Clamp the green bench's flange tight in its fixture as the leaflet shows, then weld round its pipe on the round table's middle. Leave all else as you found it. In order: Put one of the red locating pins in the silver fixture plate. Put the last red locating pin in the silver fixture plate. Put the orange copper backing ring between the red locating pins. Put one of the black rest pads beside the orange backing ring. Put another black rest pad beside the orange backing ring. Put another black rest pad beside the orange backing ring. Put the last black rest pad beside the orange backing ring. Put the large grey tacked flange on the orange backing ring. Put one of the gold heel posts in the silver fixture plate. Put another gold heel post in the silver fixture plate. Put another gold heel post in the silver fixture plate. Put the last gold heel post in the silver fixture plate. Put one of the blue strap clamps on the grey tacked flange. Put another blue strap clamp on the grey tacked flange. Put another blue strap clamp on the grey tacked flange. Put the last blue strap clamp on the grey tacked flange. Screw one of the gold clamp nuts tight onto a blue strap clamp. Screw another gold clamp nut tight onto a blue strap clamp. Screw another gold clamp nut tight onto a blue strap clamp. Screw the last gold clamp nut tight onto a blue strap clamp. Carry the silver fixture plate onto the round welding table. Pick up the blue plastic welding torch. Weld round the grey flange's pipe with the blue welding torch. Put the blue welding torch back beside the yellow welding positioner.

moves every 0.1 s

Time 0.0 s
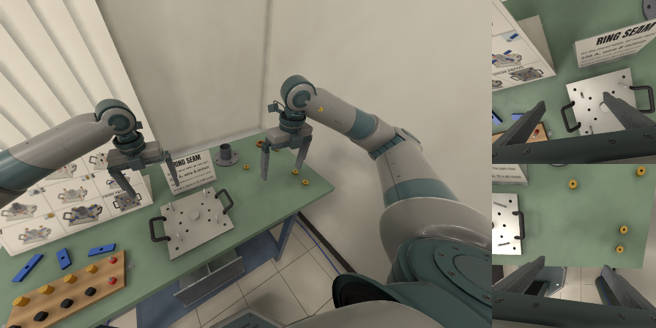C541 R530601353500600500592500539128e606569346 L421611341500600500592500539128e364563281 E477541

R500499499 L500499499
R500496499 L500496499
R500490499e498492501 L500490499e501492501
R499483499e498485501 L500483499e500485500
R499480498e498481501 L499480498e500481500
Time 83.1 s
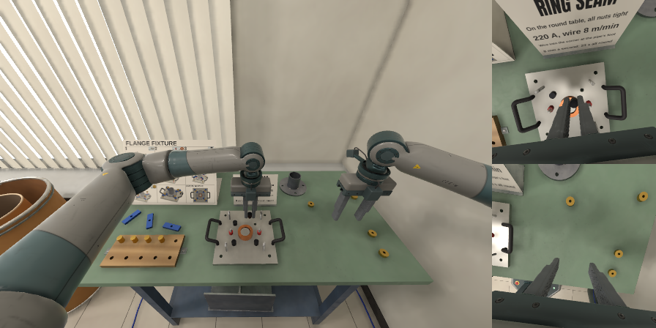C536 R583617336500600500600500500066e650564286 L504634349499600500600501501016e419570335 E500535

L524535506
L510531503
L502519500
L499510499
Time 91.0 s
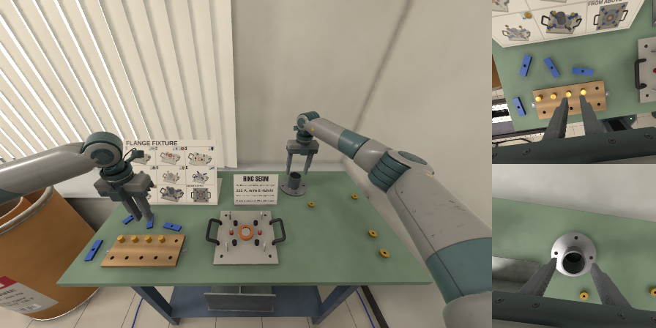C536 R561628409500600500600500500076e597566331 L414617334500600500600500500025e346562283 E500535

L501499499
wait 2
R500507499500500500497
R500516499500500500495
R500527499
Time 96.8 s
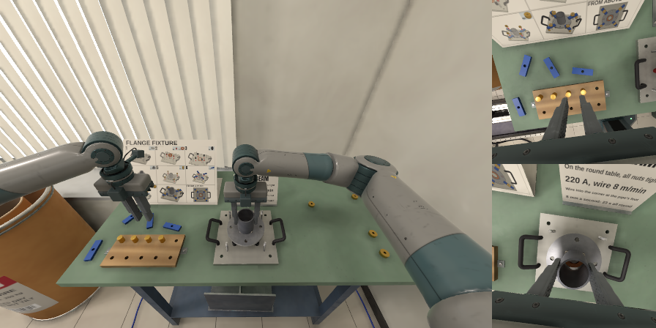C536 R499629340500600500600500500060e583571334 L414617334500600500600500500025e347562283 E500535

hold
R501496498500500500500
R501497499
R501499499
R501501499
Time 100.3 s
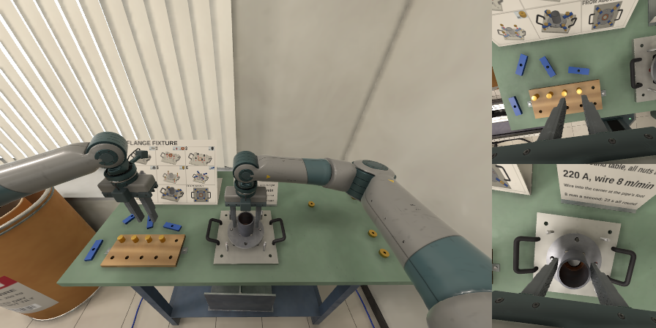C536 R499635340500600500600500499070e583575334 L418619333500600500600500500034e348563287 E500535

R501482499 L513552495
R503462499 L507546497
R507448498 L503534497
R520443498e518453500 L502519498
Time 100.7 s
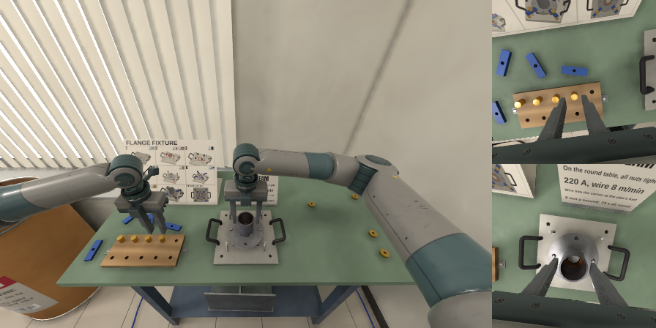C536 R499626340500600500600500499070e583569335 L421634332499600500600501501034e350570287 E500535

R534447497e532451495
R551461496
R562477495
R568488495
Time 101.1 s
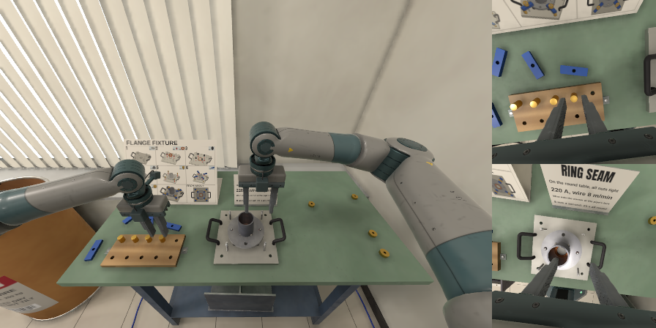C536 R512612340500600501600500499070e596557332 L422636332500600500600500501034e350571287 E500535

R571495495
R572498494
R572499494
R572499494
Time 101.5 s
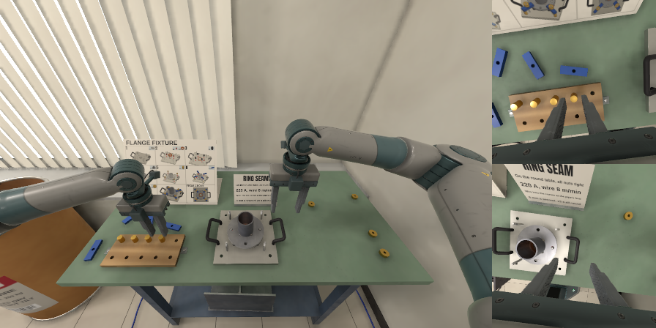C536 R534611338499600500600501499070e617557322 L421636332500600500600500501034e349571287 E500535

R572499494e559500455
R572499495500499499500e556498452
R572499495
R572499495
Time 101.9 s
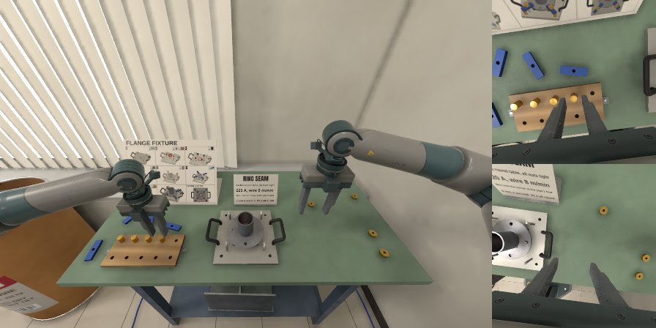C536 R557612337500600500600500500070e635558307 L421636332500600500600500501034e349571287 E500535

R570501494
R564505494
R555511495
R538516497500500500500
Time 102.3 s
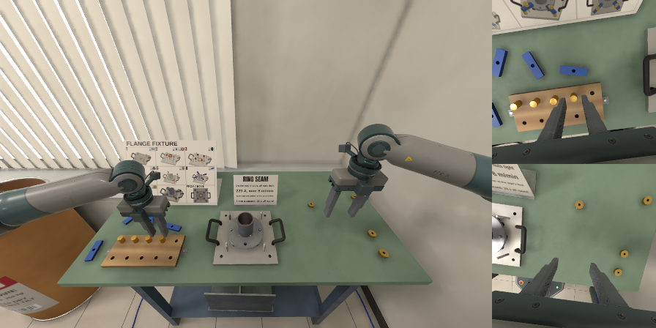C536 R578613336500600500600500500070e649559290 L421637332500600500600500501034e349571287 E500535

R522518498
R510514499
hold
hold
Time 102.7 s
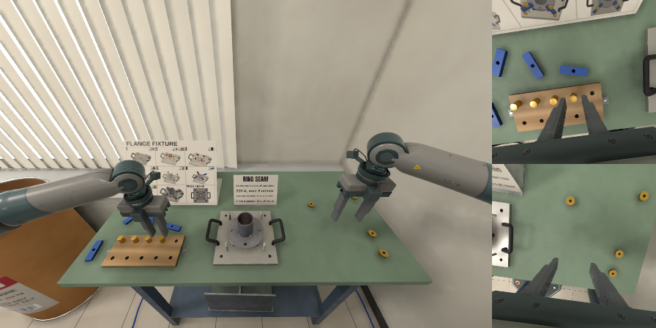C536 R583618336499600500600501500070e652561285 L421637332499600500600501501034e349571287 E500535

hold
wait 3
R499499499 L499500499
hold
R499499499
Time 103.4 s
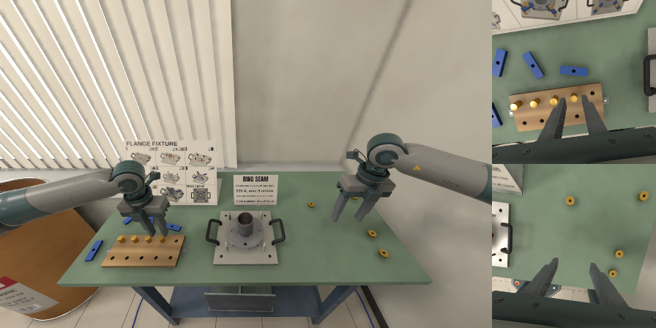C536 R583619336500600500600500500070e652561285 L421637332499600500600501501034e349571287 E500535

R499499499 L499499499
hold
hold
L500509499500500500496
L500519499500500499493
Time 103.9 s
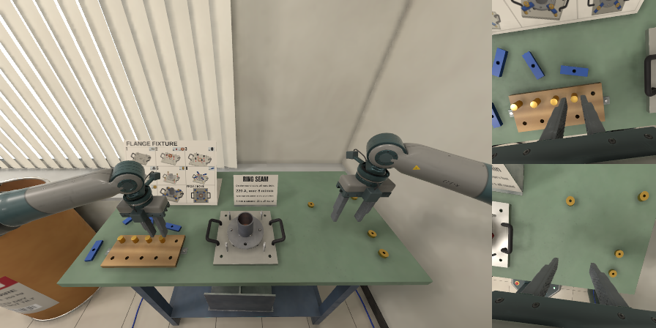C536 R583619336500600500600500500070e651561286 L421638332499600500600501501027e349571287 E500535

L500527498
L500526499
L500518499
hold
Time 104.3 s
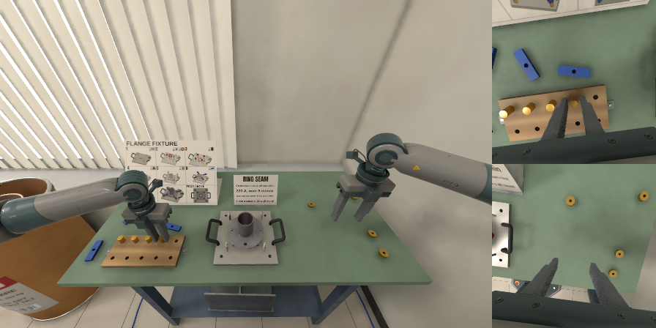C536 R583619336500600500600500500070e652561286 L421646332500600500600500501027e349575286 E500535

hold
L500500499500501500496
hold
L500499499500500500477
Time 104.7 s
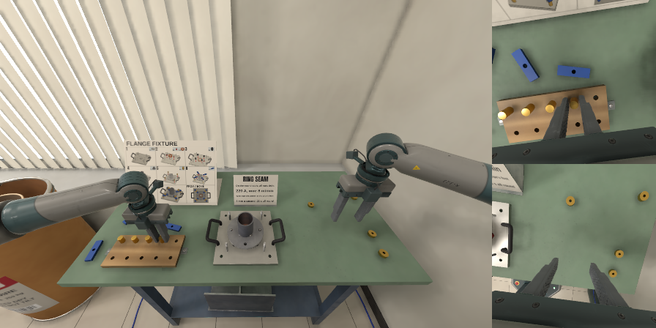C536 R583619336500600500600500500070e651561286 L421646332500600500600500500017e349575286 E500535

hold
L500499499
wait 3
L500497499
L500492499
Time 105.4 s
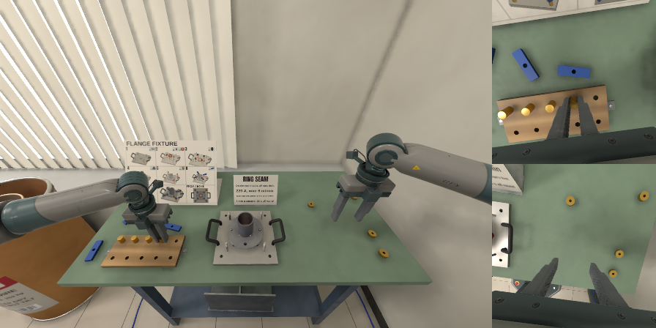C536 R583619336500600500600500500070e652561286 L421646332500600500600500501017e349575286 E500535

L500484499
L501473499500502500500
L504463498500504500500
L513454496500508500500
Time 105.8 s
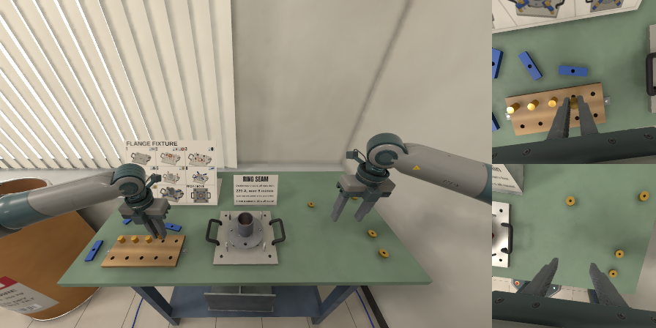C536 R583619336500600500600500500070e652561286 L421638332500600500600500499017e349573287 E500535

L525450493500510500500e514479525
L541457489500512501500
L554469487500511501500
L563482484500511500500
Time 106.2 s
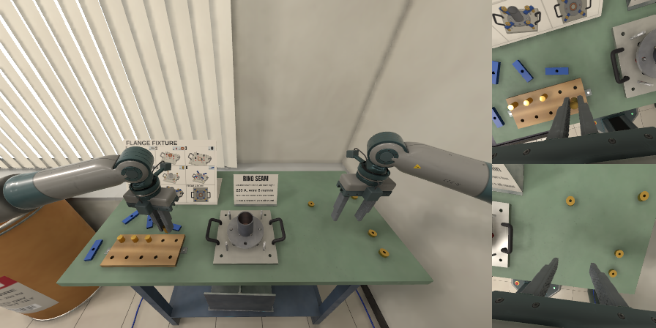C536 R583618336500600500600500500070e651561286 L434624329500600500599501486017e355567296 E500535

L567492483499510500500
L568497483499510499500
L568499482500510500500
L568499483500509499500
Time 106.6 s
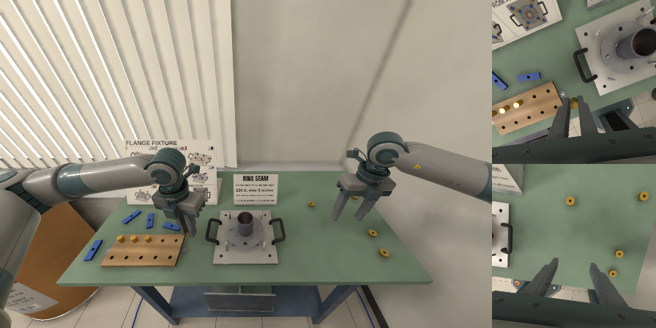C536 R583618336500600500600500500070e651561286 L456623324499600500597501476017e371568312 E500535

L566501483500509499500
L559511485500508499500
L548524487500507499500
L531538491
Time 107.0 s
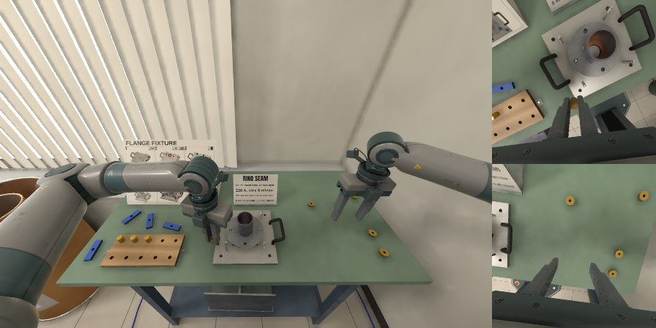C536 R583618336500600500600500500070e651561286 L474628320499600500594501467017e389571325 E500535

L516547494
L506543497
L501534498
L499520499
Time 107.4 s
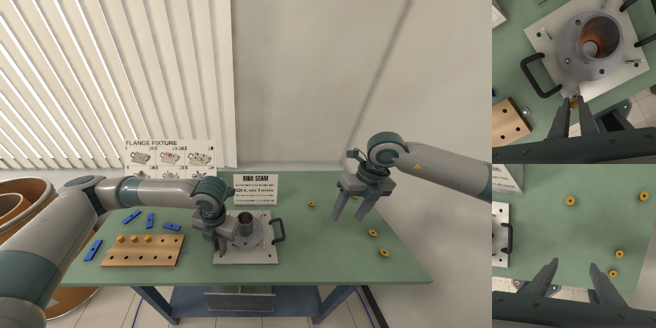C536 R583618336500600500600500500070e651561285 L477641319500600500594500466017e393581324 E500535

hold
L499503499
hold
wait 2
L500501499
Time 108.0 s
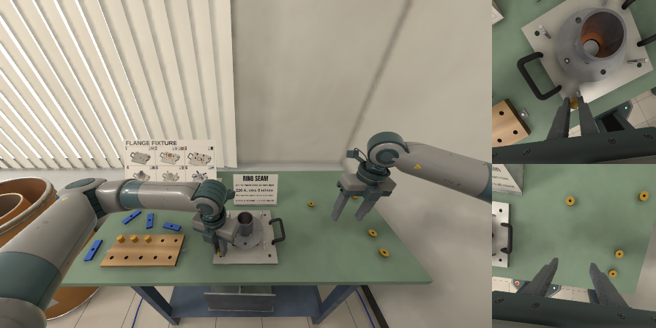C536 R583618336500600500600500500070e651561285 L477642319500600500594500466017e393583324 E500535

L500503498
L500505498
L499506498
L499507499
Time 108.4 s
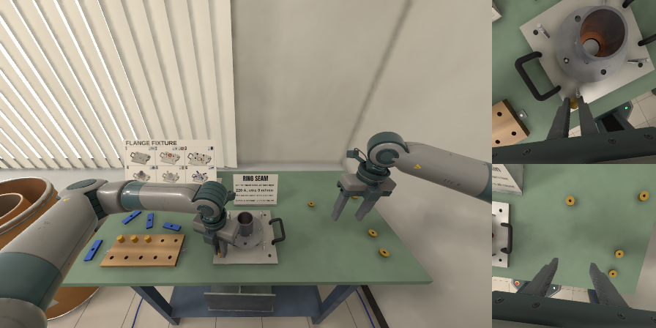C536 R583618336500600500600500500070e651561285 L477644319500600500594500466017e393584324 E500535

L499507499
L499507499e499501499
L499506499
hold
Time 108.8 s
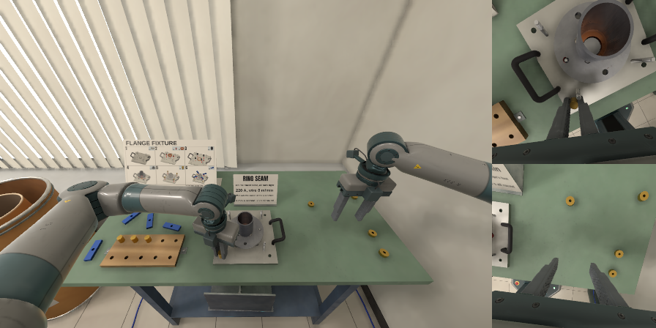C536 R583618336500600500600500500070e651561285 L477646319500600500594500466017e393585323 E500535

hold
hold
R499499500
hold
hold
L499499499
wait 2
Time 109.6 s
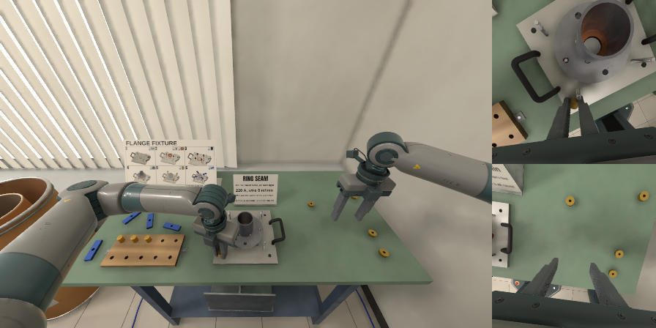C536 R583618336500600500600500500070e651561286 L477646319500600500594500466017e392584323 E500535

hold
L499499499500500500515
L499499499500500500508
hold
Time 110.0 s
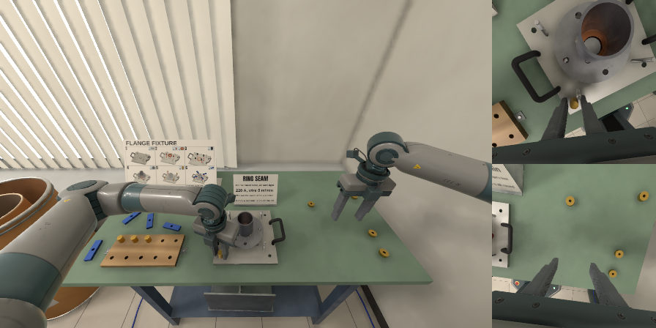C536 R583618336500600500600500500070e651561286 L477646319500600500594500466025e392584323 E500535

hold
L500500499
L500501499
L500499499
L499490499
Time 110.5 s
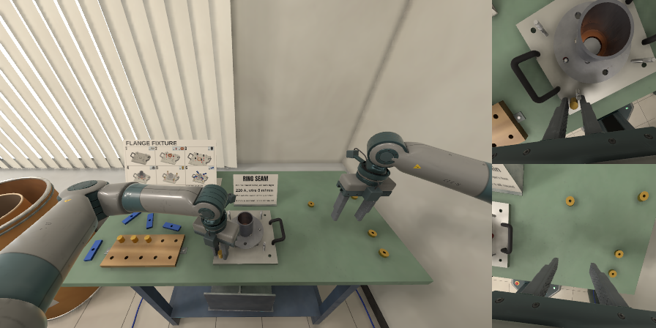C536 R583618336500600500600500500070e651561286 L477646319500600500594500466025e393584323 E500535

L499477499
L498463499500499500500
L492457500500497500500
L479461503500495500500
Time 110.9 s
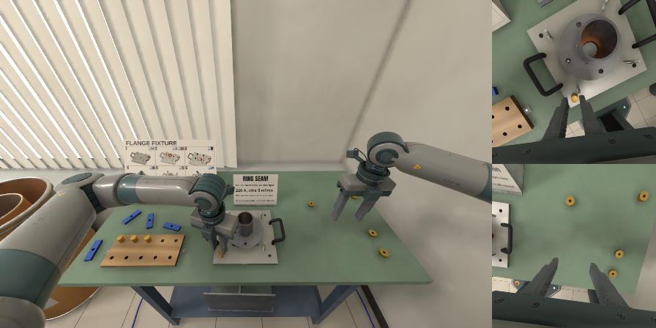C536 R583618336500600500600500500070e651561285 L476636319500600500595500468025e392579325 E500535

L464472506500493500500
L449485508500492500500
L439493510500491500503
L433498511500491501500
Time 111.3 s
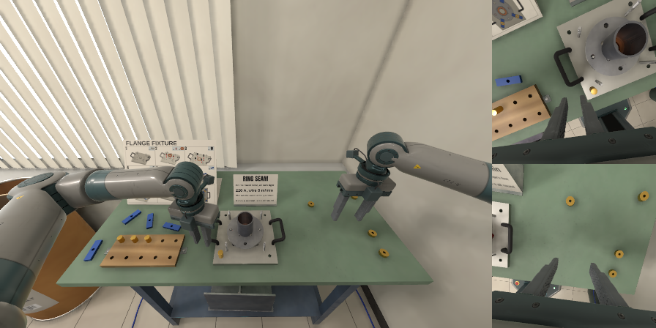C536 R583618336500600500600500500070e651561286 L461631322500600500597500476028e379574318 E500535

L432499512500491501503
L432499512500491501500
L432499512500491500503
L431499512500491500500
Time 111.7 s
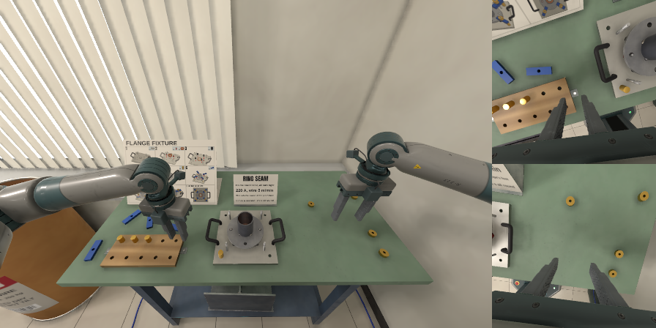C536 R583618336500600500600500500070e651561286 L439631326500600500599500486034e361571303 E500535

L431499512500491500500e457488448
L432499512500491501500e464487452
L436502511501491501500
L443507510501492501500
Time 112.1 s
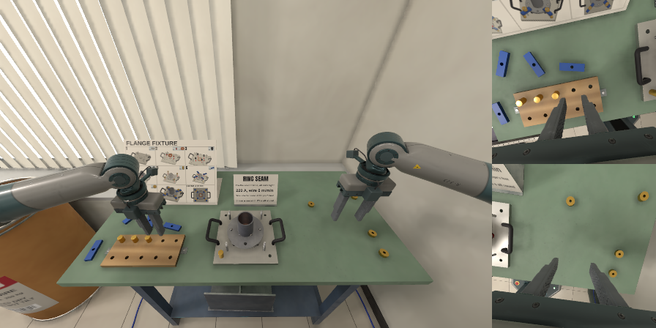C536 R583618336500600500600500500070e652561286 L418631330500600500600500496034e348568286 E500535

L454513508501494501500
L469517505500496501500
L483517502
L493512501
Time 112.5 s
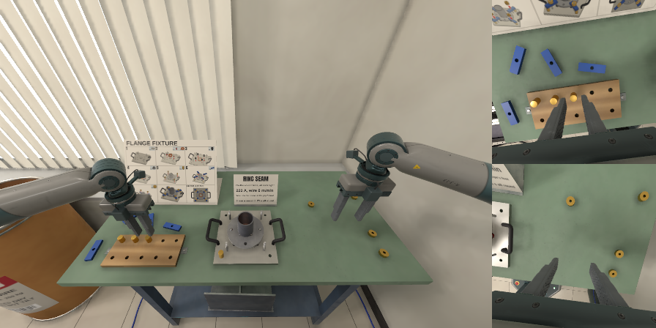C536 R583618336500600500600500500070e652561286 L409636332500600500600500500034e344568278 E500535

hold
hold
hold
L501509499501500500496
L501518499501500500493
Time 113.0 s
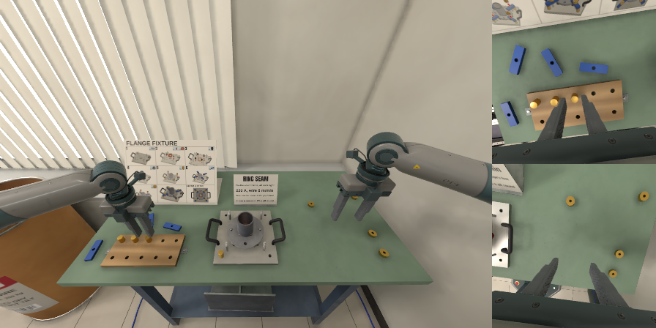C536 R583618336500600500600500500070e651561286 L408638332499600500600501501034e343569278 E500535

L501524498
L500523498
L500516498
hold
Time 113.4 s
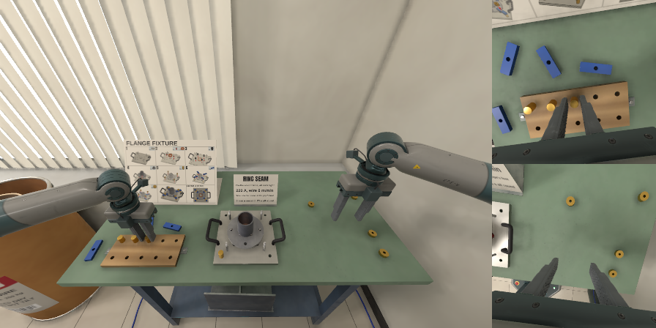C536 R583618336500600500600500500070e652561286 L408645332500600500600500501027e344571277 E500535

hold
L500500500500500499496
L500499500
hold
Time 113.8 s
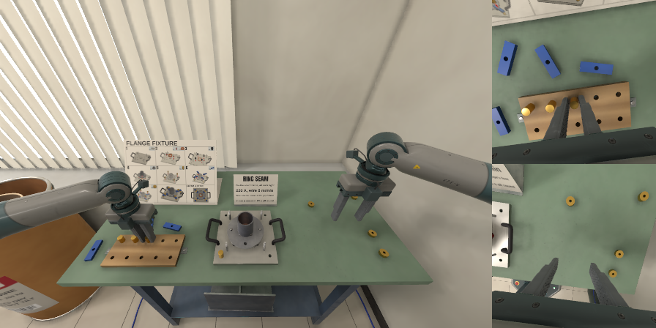C536 R583618336500600500600500500070e651561286 L408646332500600500600500501023e344572277 E500535

hold
hold
L500499499500500500477
hold
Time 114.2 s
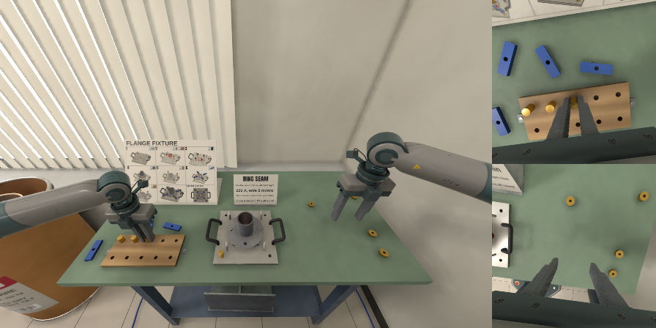C536 R583618336500600500600500500070e651561286 L408646332500600500600500501017e344572277 E500535

hold
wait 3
L501494499
L501487499
L501476499500499500500
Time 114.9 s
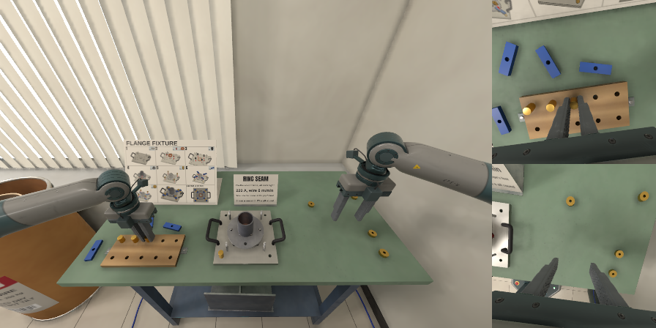C536 R583618336500600500600500500070e652561286 L409644332500600500600500501017e344571277 E500535

L502466500500497501500
L509456503500495501500
L522449508500492500500e512485526
L537453514500491500500e522488541
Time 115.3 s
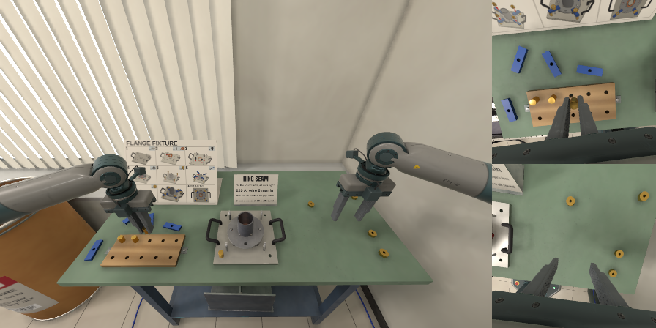C536 R583618336500600500600500500070e652561286 L412631334500600500600500507017e345568280 E500535

L551465520500490500500e533493554
L561479524500491500500e540498560
L566490527500491500500
L568495527500492500500
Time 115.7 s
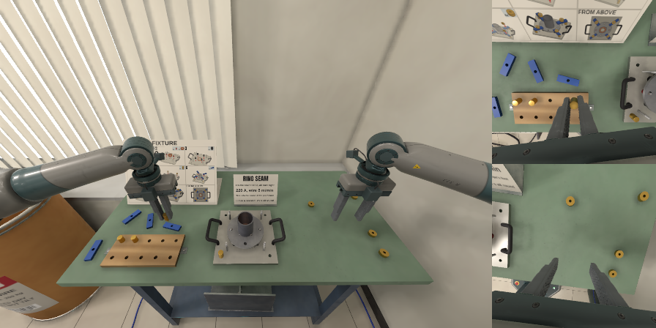C536 R583618336500600500600500500070e651561286 L431623342500600500599500517017e355566297 E500535

L568498528500492500500
L568498527501492500500
L568499527501492499500
L568499527501492499500
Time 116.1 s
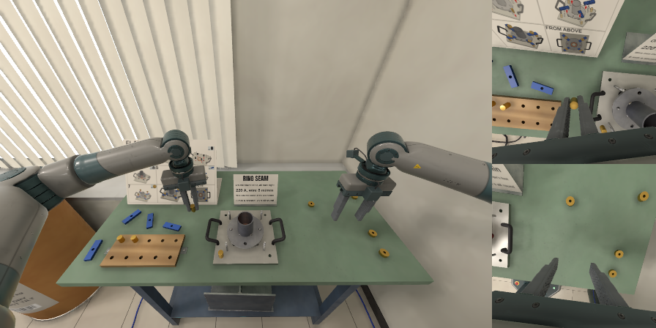C536 R583618336500600500600500500070e651561286 L452623351499600500597501526017e373567315 E500535

L568499527501492499500e562500540
L563505526501493500500
L557514523501494500500
L543529517501495499500
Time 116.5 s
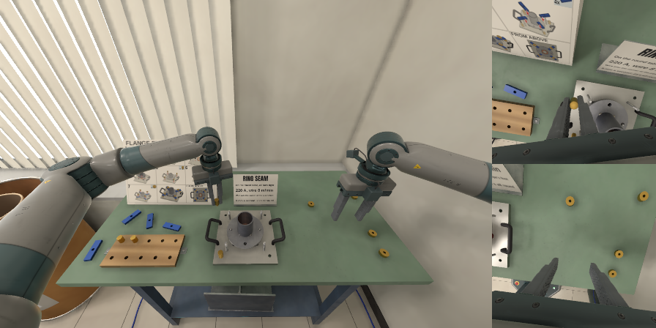C536 R583618336500600500600500500070e651561285 L472626359499600499594501533017e392568327 E500535

L526543510
L511548504
L502542501
L499530499
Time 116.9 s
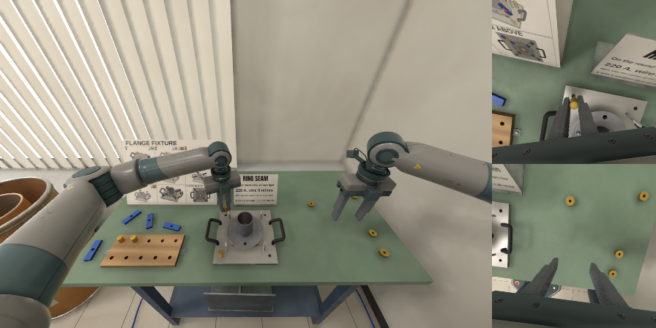C536 R583618336500600500600500500070e651561285 L477640361500600500594500535017e399576328 E500535

hold
hold
hold
hold
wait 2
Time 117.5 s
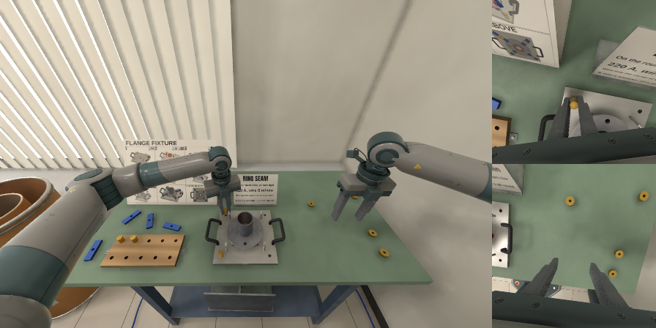C536 R583618336500600500600500500070e651561285 L477642361500600500594500535017e398578327 E500535

hold
L499501499
L499504499
L499506499
L499506499
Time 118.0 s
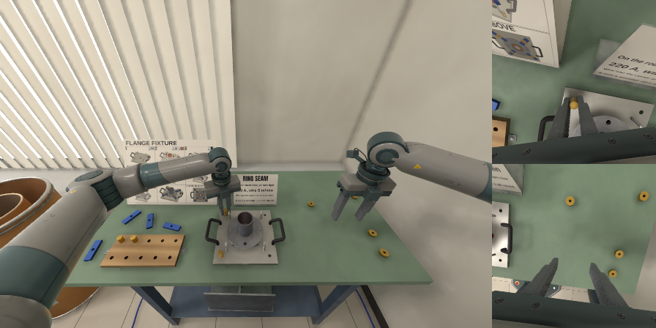C536 R583618336500600500600500500070e651561285 L477644361500600500594500535017e398579327 E500535

L499506499
L499506499
L499507499500500500500
L499506499
